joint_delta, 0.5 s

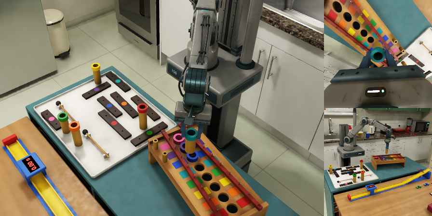R joints -42 36 -3 75 1 70 -1, 514 383 291, 0 -1 -100, 64 -77 1, 40. Torso joints 550. Base. Camera 1129 944 1181, -48 -55 -68, -75 66 0

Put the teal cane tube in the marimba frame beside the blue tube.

R470539511543499415531460 B500500500
